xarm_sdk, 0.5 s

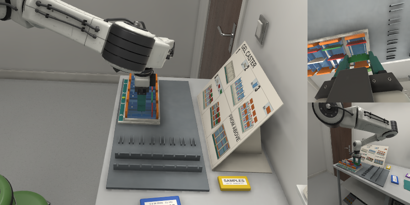R 673 107 80, 0 -1 -100, 0 -100 1, 59. Base. Camera 686 -802 707, 3 82 -57, 100 0 5
arm.set_servo_cartesian([672.5, 107.1, 79.8, 179.5, -0.1, 0.1])
arm.set_gripper_position(533)
base.move(0.0, 0.0, 0.0)

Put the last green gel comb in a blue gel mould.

arm.set_servo_cartesian([672.7, 107.1, 60.9, 179.1, 0.3, 0.1])
arm.set_gripper_position(442)
